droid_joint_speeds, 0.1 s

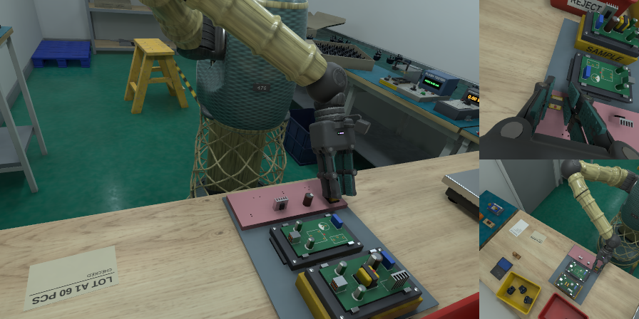R joints 124 20 59 121 69 57 96, 689 77 59, 57 13 -81, 23 -97 0, 26. Torso joints 515. Camera 1141 -246 441, -81 17 -56, 14 98 11

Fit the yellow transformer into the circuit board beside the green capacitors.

[0.04, 0.02, 0.02, 0.00, 0.06, 0.00, -0.04, 1.00, 0.001]
